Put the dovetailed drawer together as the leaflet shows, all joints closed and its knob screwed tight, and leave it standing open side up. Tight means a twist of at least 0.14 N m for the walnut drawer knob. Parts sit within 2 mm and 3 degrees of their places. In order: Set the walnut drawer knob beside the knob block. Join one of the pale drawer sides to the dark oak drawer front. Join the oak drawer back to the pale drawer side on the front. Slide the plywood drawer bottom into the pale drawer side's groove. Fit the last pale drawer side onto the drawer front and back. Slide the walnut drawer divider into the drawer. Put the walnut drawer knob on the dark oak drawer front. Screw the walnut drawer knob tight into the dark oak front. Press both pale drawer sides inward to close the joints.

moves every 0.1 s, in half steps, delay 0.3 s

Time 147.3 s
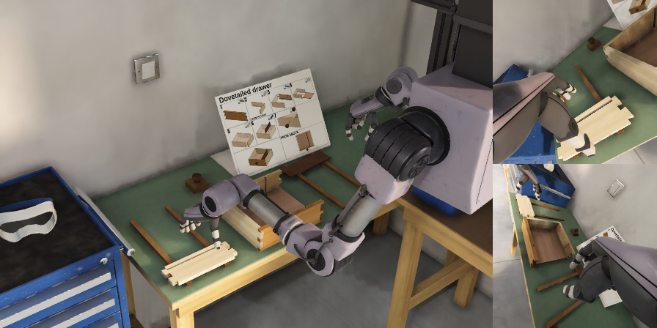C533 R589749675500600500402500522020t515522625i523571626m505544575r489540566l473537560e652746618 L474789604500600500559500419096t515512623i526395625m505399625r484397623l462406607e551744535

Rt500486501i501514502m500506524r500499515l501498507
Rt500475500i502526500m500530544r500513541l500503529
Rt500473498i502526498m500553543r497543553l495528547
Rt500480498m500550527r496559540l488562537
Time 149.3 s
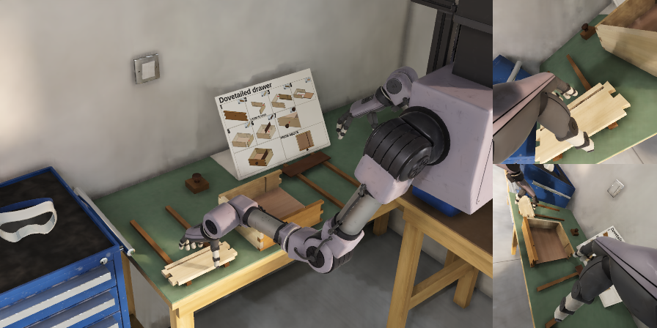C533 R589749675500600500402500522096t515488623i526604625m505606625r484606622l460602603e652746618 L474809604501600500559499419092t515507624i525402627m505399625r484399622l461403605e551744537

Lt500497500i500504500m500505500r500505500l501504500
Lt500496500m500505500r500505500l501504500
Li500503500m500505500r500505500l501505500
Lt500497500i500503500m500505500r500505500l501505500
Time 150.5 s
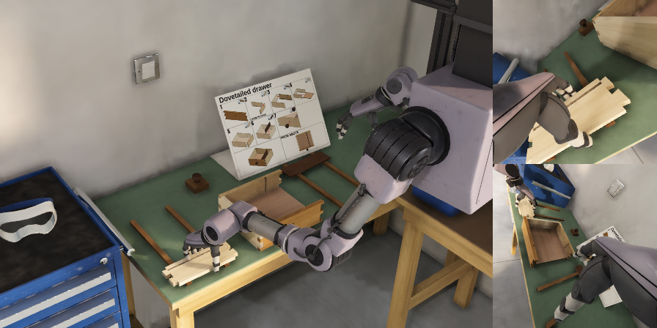C533 R589749675500600500402500522096t515488623i526604625m505606625r484606622l461599605e652746618 L474812604500600500559500419079t515502625i525408626m505406625r485407622l467430610e550743538

Lt503455492i498525498m500516498l500501500
Ll500501500
L500490500
L500478500
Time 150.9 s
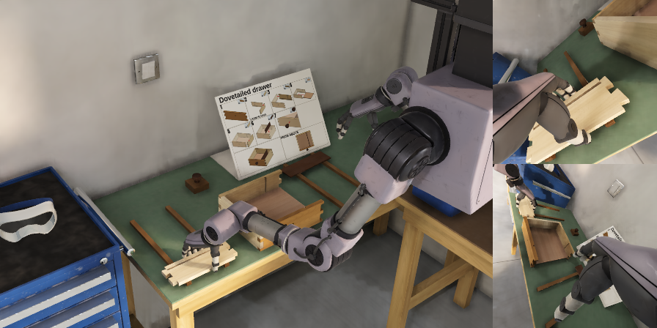C533 R589749675500600500402500522096t515488623i526604625m505606625r484606622l461599605e652746618 L474812604500600500559500419073t515497625i525409626m505408625r485408622l464413610e550743538

L499450501
L499422501
L499396501
L499388499
L499402499
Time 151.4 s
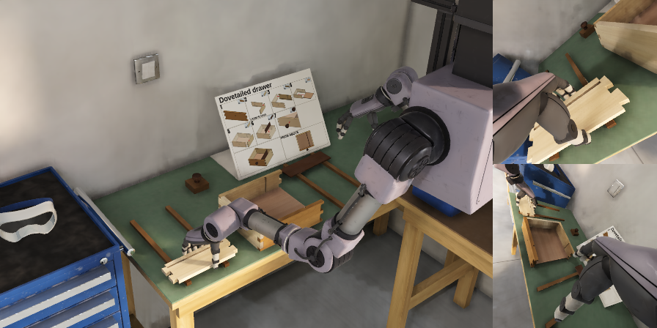C533 R589749675500600500402500522096t515488623i526604625m505606625r484606622l461599605e652746618 L474805604500600500559500419073t514497625i525409625m505408625r485408622l464414610e551744536

L500430500
L500462500
L499484501
hold
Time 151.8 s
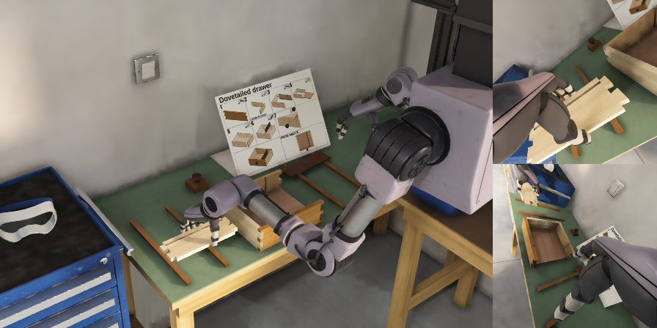C533 R589749675499600500402499522096t515488623i526604625m505606625r484606622l461599605e653746618 L474787604500600500559500419073t514497625i525409625m505408625r485408622l464414610e551744535

hold
R490490499500494500500t500503501i500499500m500499500r500499500l501498501 L504498507501496496500t505456493i498525499r500507500
R477480498497486500500t500506501i500496500m500495500r500495500l501495502 L509496514502490489500
R456466494496472502500t500509501i499493500m500492500r501492500l502493503 L515492528506482479500
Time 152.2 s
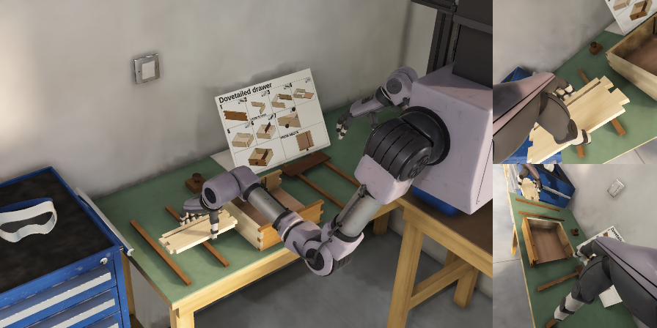C533 R589749675500600500402500522096t515488623i526604625m505606625r484606622l461599605e652746618 L474782604500600500559500419073t514497625i525409625m505408625r485408622l464414610e550744535

R436458490496460504500t500510500i499493499m500489500r501490500l502493503 L521490542510474469500
R414460480495448509500t500511500i499494499m500489500r501490500l501493501 L529492551511468459500
R403472472492442512500t500511500i499494499m500489500r501489500l502492500 L533490558511464456500
R397490464493438516500t500511500i499492500m500489500r501489500l502491500 L538490562510462452500
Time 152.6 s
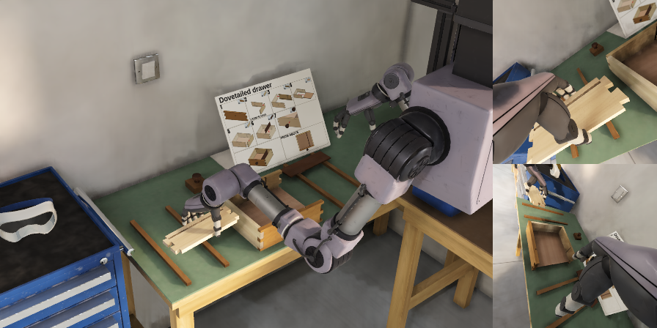C533 R583745674499600498400499508088t515495624i525596627m505600625r484600622l463590609e643743623 L477781608511599503566495425073t516497625i525409626m505408625r485409621l464414610e550743539

R397510458494438519500t500511500i499490500m500489500r501489500l502491500 L539492564508460450500
R402530452494442521500t500512500i499489500m500489500r501489500l501495500 L540492562507462452500
R409544451495448523500t500511500i499489500m500489500r501489500l501496500 L540492562503462453500
R420558450497454524500t500509500i499489500m500490500r501493500l501496500 L543490562500462453500t502456493m500515499
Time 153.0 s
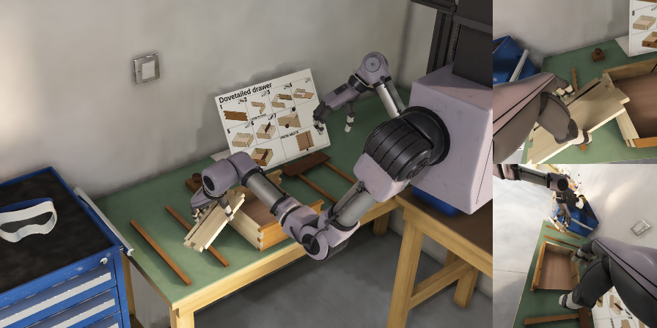C533 R566740669494600493404492473067t515507624i524589625m505588625r486588622l465581609e629738626 L484780618536592515577479440073t516497625i525409626m505408625r485409621l464414610e549740546

R428566452497458524500t500499500i500499500m500499500r500495500l500498500 L543492562498462452500
R445566459496468519500t500498500i500499500m500499500r500499500 L543492559497464453500
R459560467498476514500t500501500i500498500m500498500r500497500l500499500 L545494561494464454500
R477544484500486508500t500501500i500497500m500499500 L547494561491462454500
